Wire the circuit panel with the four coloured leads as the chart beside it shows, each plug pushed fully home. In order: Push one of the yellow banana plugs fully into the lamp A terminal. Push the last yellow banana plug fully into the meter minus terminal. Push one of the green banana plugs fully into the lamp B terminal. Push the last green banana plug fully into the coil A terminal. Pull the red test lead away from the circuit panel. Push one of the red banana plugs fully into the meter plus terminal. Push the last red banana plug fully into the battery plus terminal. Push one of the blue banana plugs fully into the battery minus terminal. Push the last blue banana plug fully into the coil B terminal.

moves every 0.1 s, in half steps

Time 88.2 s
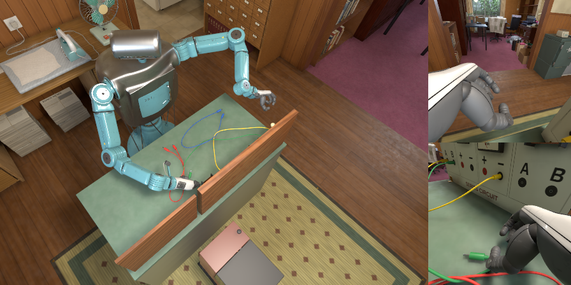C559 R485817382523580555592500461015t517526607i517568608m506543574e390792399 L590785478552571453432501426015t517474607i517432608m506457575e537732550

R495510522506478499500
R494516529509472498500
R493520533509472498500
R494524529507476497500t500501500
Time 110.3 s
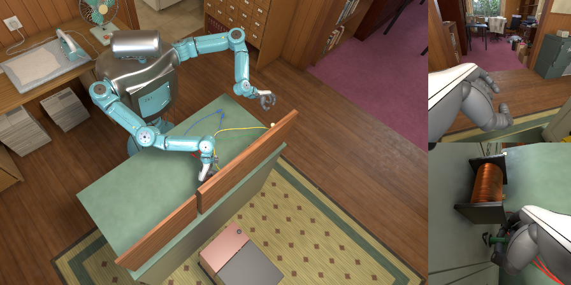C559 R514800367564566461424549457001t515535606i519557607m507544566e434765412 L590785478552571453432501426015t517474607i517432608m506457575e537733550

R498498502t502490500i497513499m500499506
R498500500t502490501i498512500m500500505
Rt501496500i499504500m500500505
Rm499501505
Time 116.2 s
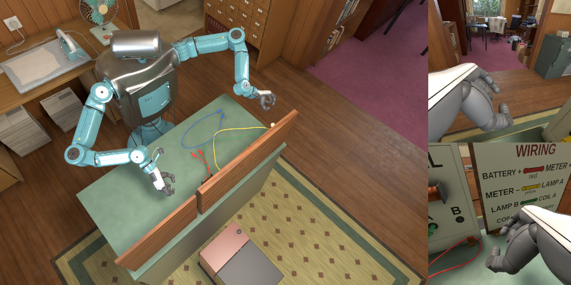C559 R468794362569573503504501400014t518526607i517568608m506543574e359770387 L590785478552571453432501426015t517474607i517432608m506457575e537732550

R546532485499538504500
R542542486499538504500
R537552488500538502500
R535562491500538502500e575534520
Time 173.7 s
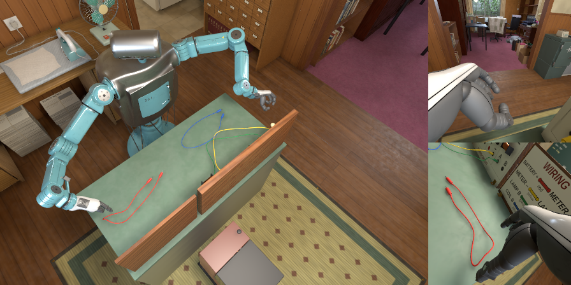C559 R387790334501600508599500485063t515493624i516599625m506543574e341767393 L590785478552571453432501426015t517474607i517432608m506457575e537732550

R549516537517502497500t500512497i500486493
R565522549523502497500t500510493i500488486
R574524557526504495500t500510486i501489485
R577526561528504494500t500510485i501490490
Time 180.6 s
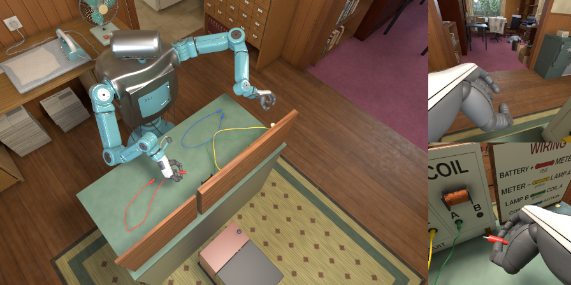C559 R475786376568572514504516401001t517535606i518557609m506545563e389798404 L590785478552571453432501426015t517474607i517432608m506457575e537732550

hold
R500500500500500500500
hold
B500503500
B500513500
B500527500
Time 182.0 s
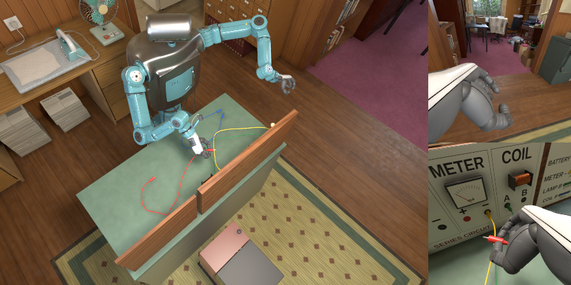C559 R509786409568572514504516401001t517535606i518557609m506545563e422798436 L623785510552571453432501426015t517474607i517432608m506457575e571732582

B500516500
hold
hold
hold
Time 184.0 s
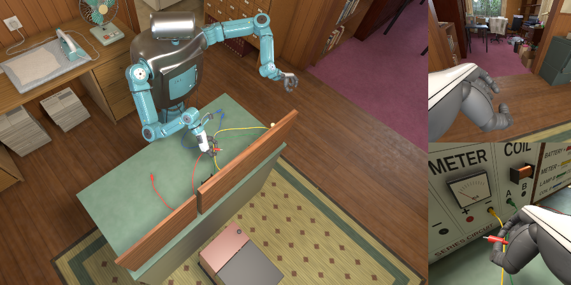C559 R516789410569572503485518403001t517535606i518557609m506545563e432798442 L626785512552571453432501426015t517474607i517432608m506457575e574732584

R534520493504538501500
R535522491506538501500e547484508
R535522489506538501500e543476501
R535520487504538499500e549476508
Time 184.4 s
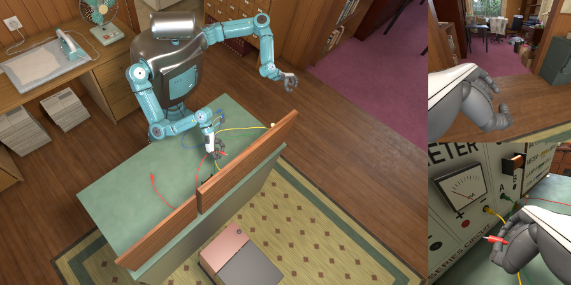C559 R524794407567573486458522412001t517535606i518557609m506545563e443795444 L626785512552571453432501426015t517474607i517432608m506457575e574732584

R538520484504538499500e555478518
R539520482504538499500e559474521
R538518477504534499500i501494497
R534514476502530498500t501507497i501493496
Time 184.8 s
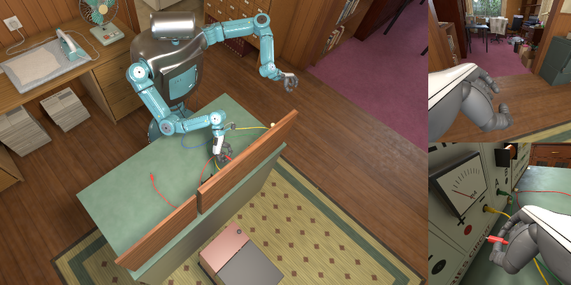C559 R532798402562573471436525427001t517535606i518557609m506545563e455790448 L626785512552571453432501426015t517474607i517432608m506457575e574732584

R522510482502520498500t502508497i502492495
R512504490500510498500t502509496i502491495
Rt501505498i501494497
hold
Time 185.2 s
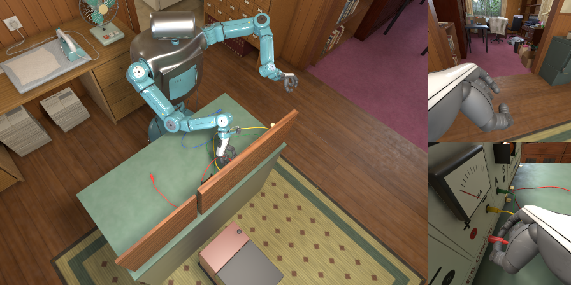C559 R535799400559573466430526434001t517535606i519557609m506545563e460786450 L626785512552571453432501426015t517474607i517432608m506457575e574732584

hold
hold
hold
R498502498
hold
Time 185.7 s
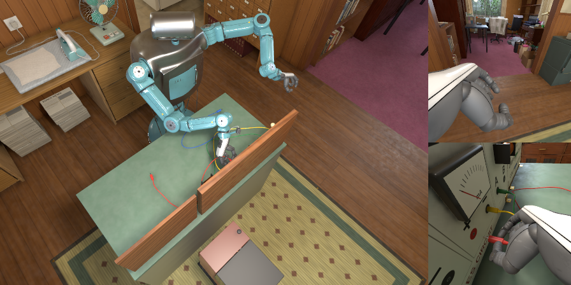C559 R535799399560573466430526434001t517535606i518557609m506545563e460787450 L626785512552571453432501426015t517474607i517432608m506457575e574732584

hold
hold
R505500497
R508500491498502500500e502488490
R513498486498502498500e503480484
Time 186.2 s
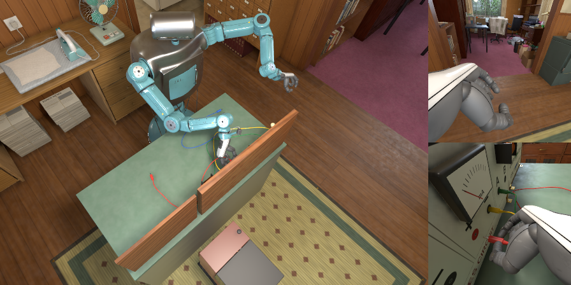C559 R536799398559572465429526434001t517535606i518557609m506545563e460785449 L626785512552571453432501426015t517474607i517432608m506457575e574732584

R516498481498502498500e508478490
R516500483e511482496
R513500488e510486500
R508500491e505488497
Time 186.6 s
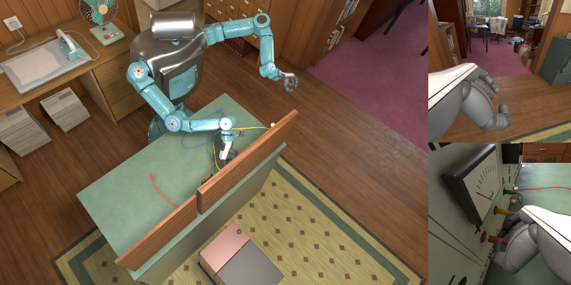C559 R539799395560572464429526434001t517535606i518557609m506545563e462782447 L626785512552571453432501426015t517474607i517432608m506457575e574732584

R506498493e501490494
R503500497e501494496
Rt501506498i501493496e500498498
Rt502507497i502492495
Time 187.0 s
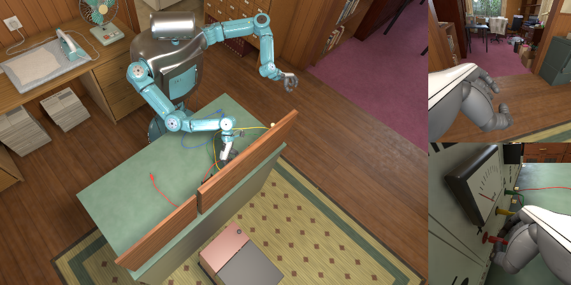C559 R539799395560572464429526434001t517535606i518557609m506545563e462780447 L626785512552571453432501426015t517474607i517432608m506457575e574732584

Rt502508497i502491495
R502500498t502511495i502489493
Rt503517491i503483489m500500501
R505500497t503519489i504481487
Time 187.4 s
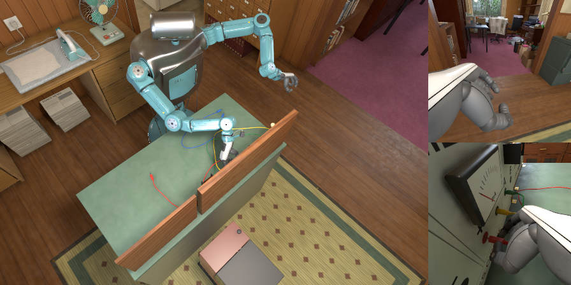C559 R539799394560572464429526434000t517536606i518557608m506545563e462780447 L626785512552571453432501426015t517474607i517432608m506457575e574732584

R508500493500502500500
R512500492500504500500e513480499
R513500495500506500500m500500499e515474497
R514498493502506500500e516470499
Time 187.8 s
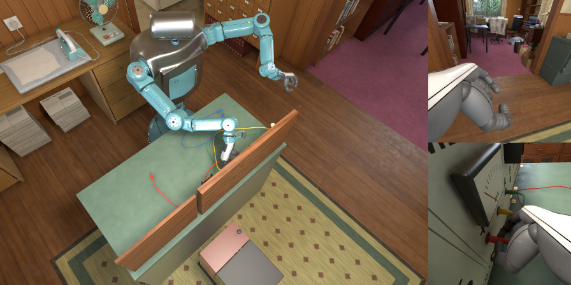C559 R540799393558572462427526437000t515536605i519558609m506545563e464777446 L626784512552571453432501426015t517474607i517432608m506457575e574732584

R516498491502506500500e520468504
R516498491502506500500e522468505
R512496492500504500500e516476501
R509496496500502500500e510480500
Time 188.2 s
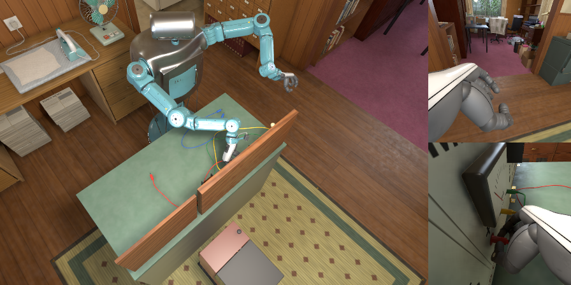C559 R542800392556573460424526441000t515537605i519558609m506545562e467772447 L626785512552571453432501426015t517474607i517432608m506457575e574732584

Re508486502
R507496495498500500500
hold
hold
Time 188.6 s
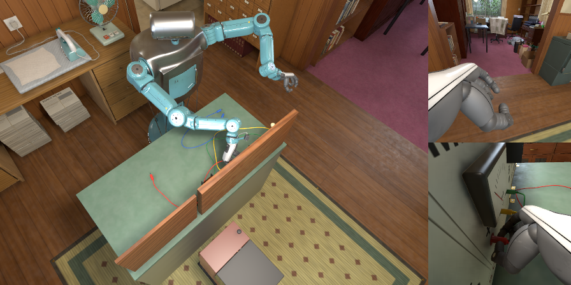C559 R542800392555573460423526441000t515537605i519558609m506545562e467771447 L626785513552571453432501426015t517474607i517432608m506457575e574732584

R502498498
R498500502e492502490
R497500503e494500491
Re499500496
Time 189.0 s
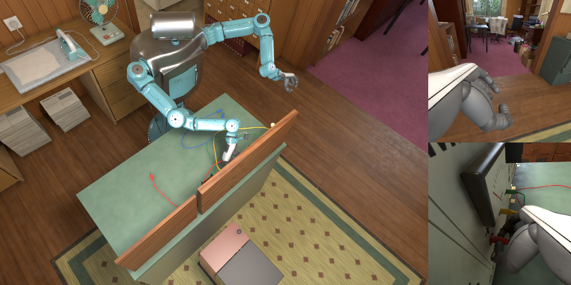C559 R542800392556572460424526441000t515536606i519557609m506545562e466772446 L626785512552571453432501426015t517474607i517432608m506457575e574732584

Rt504515491i503484489
Rt504515492
Rt504516491i503483489
Rt503510494i502489492m500500503
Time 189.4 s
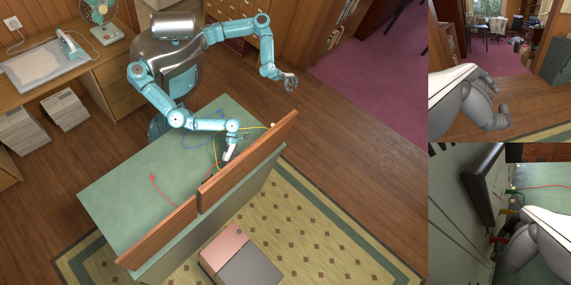C559 R542800392556573460424526441000t516536606i519557609m506545563e466772446 L626785512552571453432501426015t517474607i517432608m506457575e574732584

Rt502499499i500501497m500499506
Rt502491502i499509499m500499510
Rt501489503i499511500m500499509
Rt501490502i499510500m500500508
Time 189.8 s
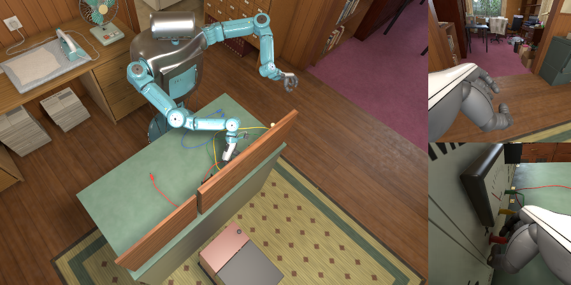C559 R542799393556573460424526441012t517528608i517567608m506543571e466772446 L626785513552571453432501426015t517474607i517432608m506457575e574732584

Rt500496499i500504500
Rt500500499i499500500m500501505
Ri500498500m500502505
Ri500499500
hold
R496502499m499502504
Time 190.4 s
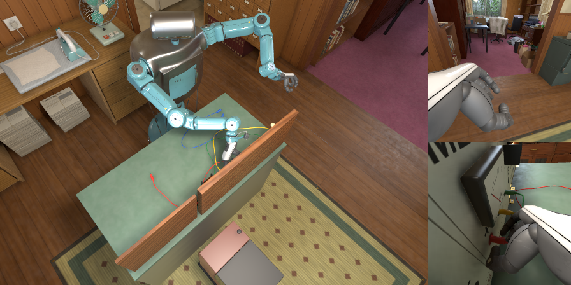C559 R542799393556573460424526441014t517526607i517568607m507543574e466771446 L626785513552571453432501426015t517474607i517432608m506457575e574732584

R491496504500498500500
R473482519498492498500
R455464537497486497500
R439456555495480495500m500500499
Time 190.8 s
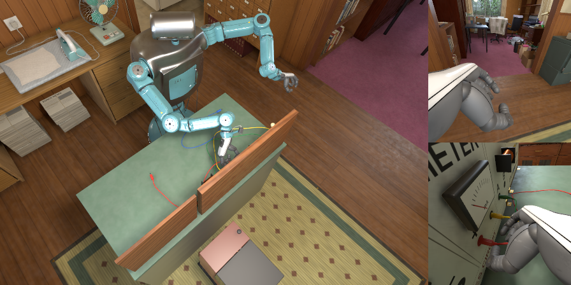C559 R535793399560571463428526435015t517526607i517568608m506545577e459777442 L626785512552571453432501427015t517474607i517432608m506457575e574732584

R431456563495474495500m500500498e423546467
R434462562495474495500e429536470
R443470555497476495500m500499498e443526480
R461480537498484498500
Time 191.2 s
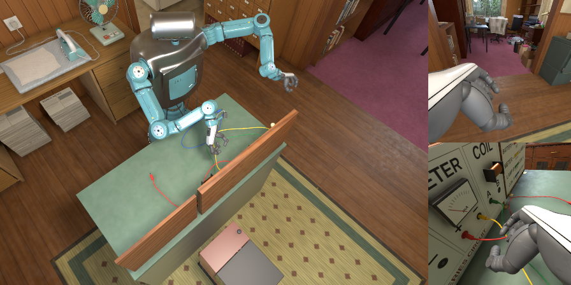C559 R522786411568567472442526423015t517526607i517568608m506544575e445785436 L626785512552571453432501427015t517474607i517432608m506457575e574733584

R479488520498490498500
hold
R498500502
hold
R500500500
B500499500
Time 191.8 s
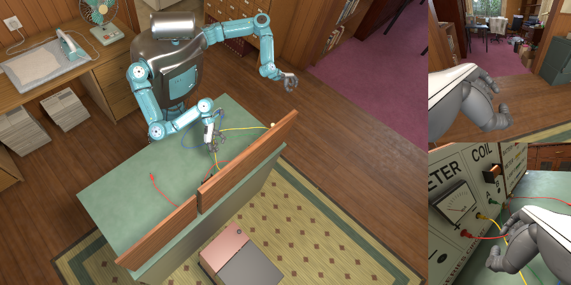C559 R521785413570567473445526421014t517526607i517568608m506543574e442786436 L626785512552571453432501426015t517474607i517432608m506457575e574732584

B500493500
B500483500
B500472499
B500462499
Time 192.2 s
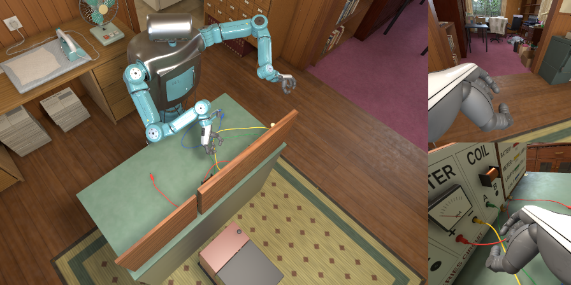C559 R516785408569567473444526421014t517526607i517568608m506543574e437786431 L621785508552571453432501427015t517474607i517432608m506457575e569733580

B500453499
B499445499
B499440499
B500437499
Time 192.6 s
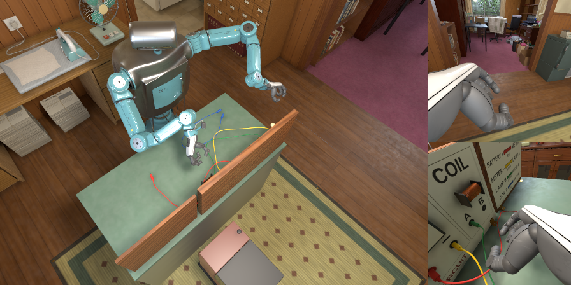C559 R498785392569567473444526421014t517526607i517568608m506543574e419786415 L603785491552571453432501427015t517474607i517432608m506457575e551733563

B500437499
B500439499
B499442499
B499447499
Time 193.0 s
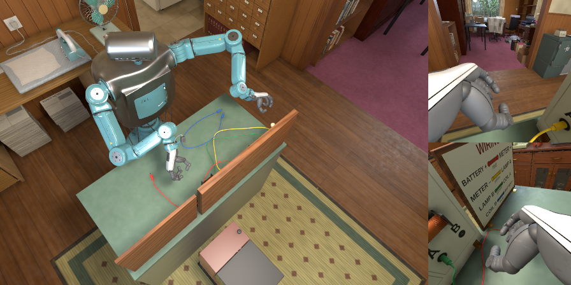C559 R477785373569567473444526421014t517526607i517568608m506543574e399786396 L583785471552571453432501427015t517474607i517432608m506457575e531732544

B500455499
B500464499
B500475499
B500486500
